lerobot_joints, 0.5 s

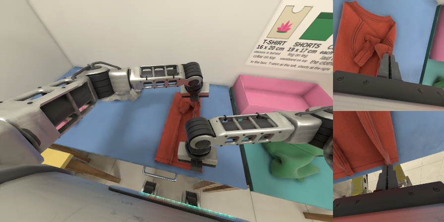R joints 68 22 -100 125 72 -94 106, 225 -70 829, -13 -16 -98, 0 -99 16, 2. L joints 72 12 -85 84 54 -68 76, 522 -51 879, 38 -25 -89, -3 -97 26, 3. Torso joints 412. Base. Head 12 52. Camera 114 15 1278, 60 13 -79, 21 -98 0
{"right_j1.pos": 68.2, "right_j2.pos": 22.4, "right_j3.pos": -100.3, "right_j4.pos": 125.3, "right_j5.pos": 72.3, "right_j6.pos": -94.2, "right_j7.pos": 106.2, "right_grip.pos": 1, "left_j1.pos": 71.6, "left_j2.pos": 12.4, "left_j3.pos": -84.6, "left_j4.pos": 84.1, "left_j5.pos": 54.4, "left_j6.pos": -68.4, "left_j7.pos": 75.6, "left_grip.pos": 2, "t1.pos": 411.8, "forward.pos": 0.0, "left.pos": 0.0, "turn_left.pos": 0.0, "pan.pos": 11.9, "tilt.pos": 52.0}

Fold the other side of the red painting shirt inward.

{"right_j1.pos": 68.0, "right_j2.pos": 35.0, "right_j3.pos": -99.9, "right_j4.pos": 133.6, "right_j5.pos": 68.1, "right_j6.pos": -88.4, "right_j7.pos": 100.9, "right_grip.pos": 0, "left_j1.pos": 76.5, "left_j2.pos": -2.4, "left_j3.pos": -90.0, "left_j4.pos": 72.6, "left_j5.pos": 53.3, "left_j6.pos": -69.9, "left_j7.pos": 66.3, "left_grip.pos": 0, "t1.pos": 411.1, "forward.pos": -0.1, "left.pos": 0.0, "turn_left.pos": 0.0, "pan.pos": 11.9, "tilt.pos": 52.0}
